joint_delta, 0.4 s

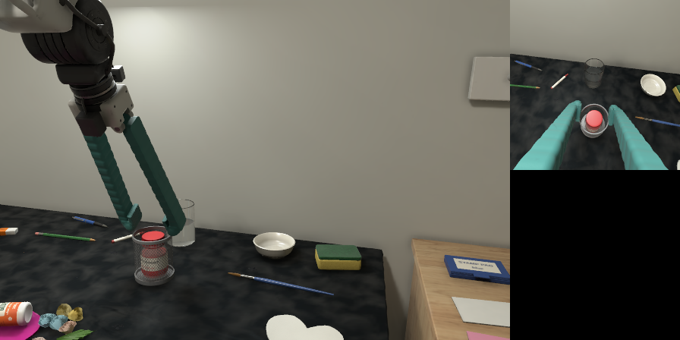R joints -1 14 101 -1 35 1, 968 11 129, 50 0 -87, 0 -100 0, 70. Torso joints 112. Camera 241 -391 452, 94 24 -26, 25 -97 1

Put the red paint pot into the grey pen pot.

R500470471501559499500
